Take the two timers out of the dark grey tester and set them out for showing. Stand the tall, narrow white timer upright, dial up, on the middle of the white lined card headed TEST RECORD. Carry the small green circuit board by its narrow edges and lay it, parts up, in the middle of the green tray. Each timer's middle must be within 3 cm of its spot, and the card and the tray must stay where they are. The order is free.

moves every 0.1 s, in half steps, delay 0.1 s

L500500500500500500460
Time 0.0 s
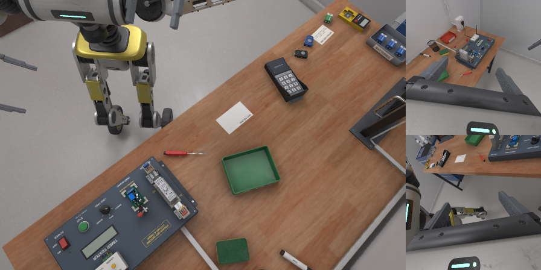C569 R389659342581558502476536410110e297668376 L476614359482551416411528536110e539631422

L500502497499500502460
L501506496499500504461
L501512488500500510500
L502518480501500516500
L502526470500500520500
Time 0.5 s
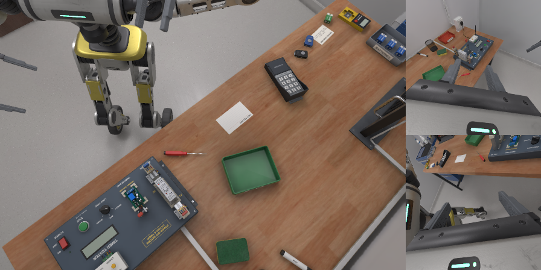C569 R389659342581558502476536410110e297668376 L476615358479550416410523536056e540634419

L501532464502502524500
L497538456506502526500
L496542448509500529500
L492548435515500531500
L487554422519498531500
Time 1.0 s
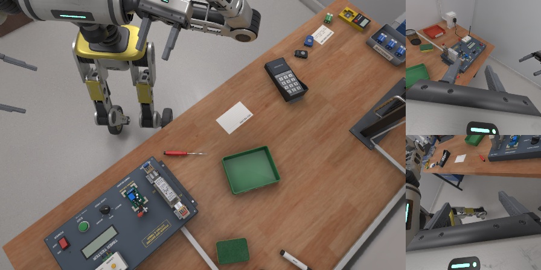C569 R389659342581558501476536410110e297668376 L476625345466547419407498538056e541652400

L482556415521496530500
L479552413521496525500
L478546415520494520500e497492480
L480540419518492516500e483504448
L477538419516490512500e470520426
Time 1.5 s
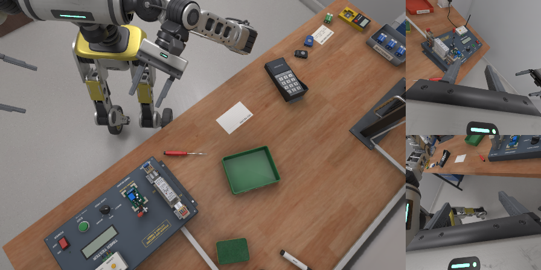C569 R389659342581558501476536410110e297668376 L470640322457554428410469531056e539659393

L475542415517484507500
L475542415518478503500
L477542419517472500500
L481538427515470496500
L486534438513468489500
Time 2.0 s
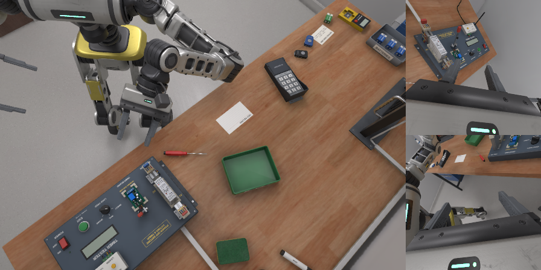C569 R389659342581558501476536410110e297668377 L463651300467564430408462508056e527664371

L490530446509466487500
L491526454509464487500
L494524461509466484500
L495524466507468483500
L493524468506468482500e457476464
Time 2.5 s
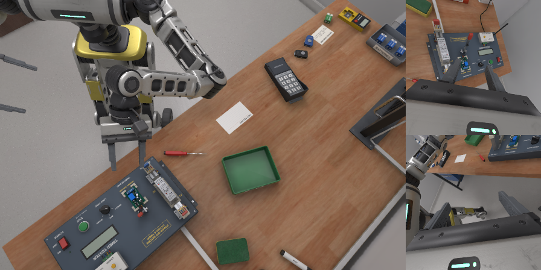C569 R389659342581558501476536410110e297668377 L460659287498573432406474475056e513663355

L493528468506466482500e463460469
L494534471506466482500e466456473
L496542472506468482500e462462475
L496554472505470484500e456474476
L494574474503472485500e456480478
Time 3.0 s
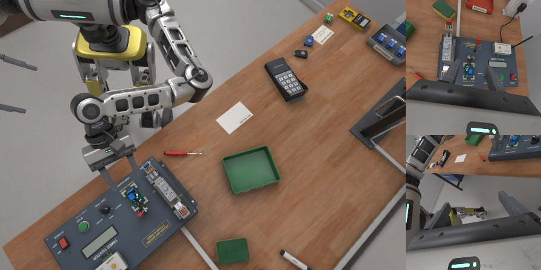C569 R389659342581558502476536410110e297668376 L459669279531574440416492446056e502653347

L492586480502476487500e463482483
L497590488501486491500e475494490
L499578494501494496500
L500556500
L499532502
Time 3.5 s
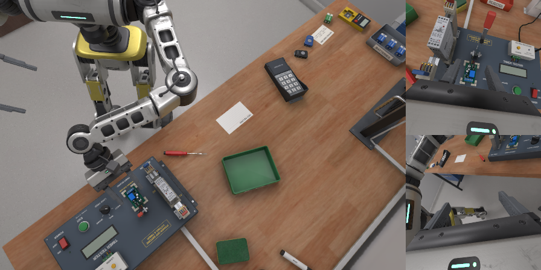C569 R389659342581558502476536410110e297669376 L458691275546571447425500434056e493651343

L500512500
L500504500
hold
hold
L500510500
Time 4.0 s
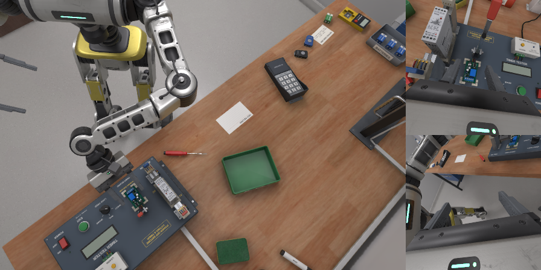C569 R389659342581558502476536410110e297669376 L458694275546571447425500434056e493654343

L500524500
L500540500500502500500
L498548499
L500542500
L499526502
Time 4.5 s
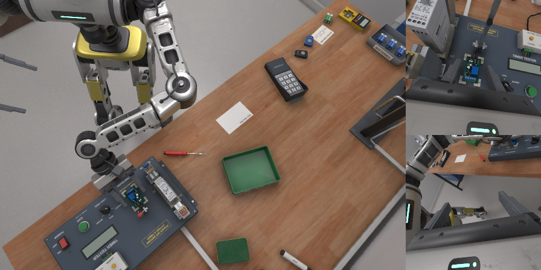C569 R389659342581558502476536410110e297669376 L457703274546572447424500435056e493657343

L499512502
hold
hold
L500500500502500501476
hold
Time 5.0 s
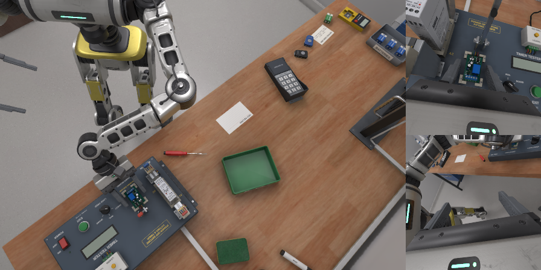C569 R389659342581558502476536410110e297669376 L457705275546571447424500435054e493659343

L501500498500500500500
hold
L500494500
L500486500
L500472500
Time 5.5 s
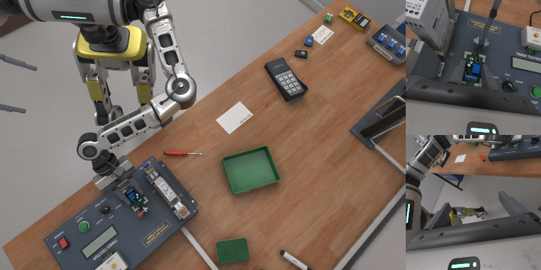C569 R389659342581558502476536410110e297669376 L457704275545572447424500435036e493659343

L500456500
L500454500
L500464500
L500478500
L500490500
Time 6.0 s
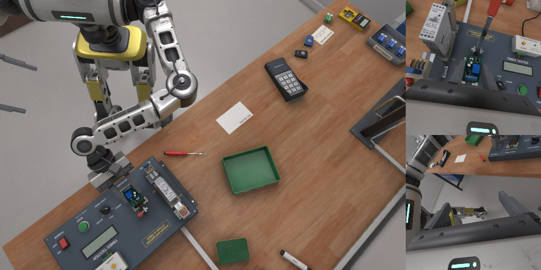C569 R389659342581558502476536410110e297669376 L457694275545572447424500435036e493655343

hold
hold
L500486500
L500468500
L505440504
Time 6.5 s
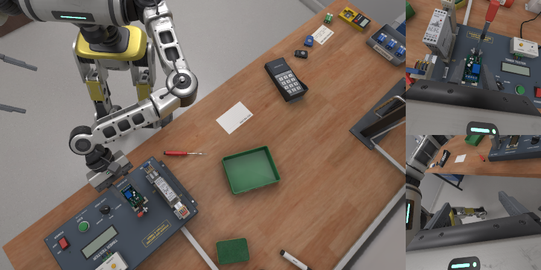C569 R389659342581558502476536410110e297669376 L457691275545572447424500435036e493653343

L511420508
L530412519
L548422532500502500500e551450525
L569450545e571454539
L586480552
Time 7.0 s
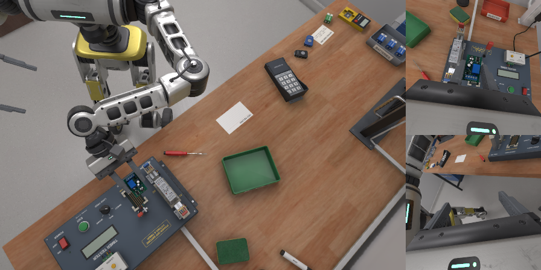C569 R389659342581558502476536410110e297668376 L465671280545572446423499436036e500643346

L596502548
L601510538500502500500
L601516531
L601518524501502498500
L604520516
